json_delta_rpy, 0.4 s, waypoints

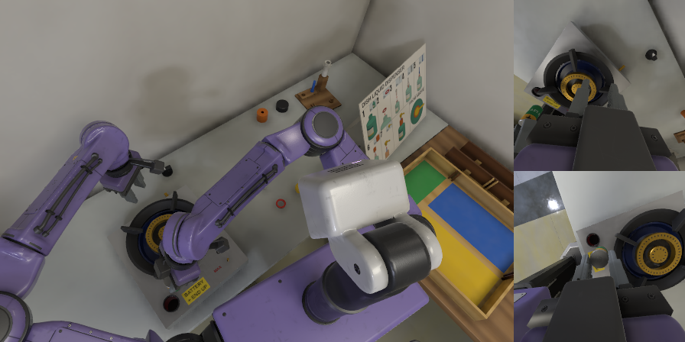R 260 218 208, 0 33 -94, 100 3 1, 32. L 499 218 232, 0 0 -100, 71 -70 0, 35. Base. Camera 48 157 950, 43 -29 -86, -49 -87 5

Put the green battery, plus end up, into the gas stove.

{"right": {"position": {"x": -20.6, "y": 32.2, "z": -43.0}, "rotation": {"roll": 0.5, "pitch": 0.2, "yaw": 9.3}, "grip": 0.00}, "left": {"position": {"x": 0.0, "y": -0.4, "z": -0.2}}, "base": {"forward": -0.1, "left": 0.0, "turn_left": -0.1}}
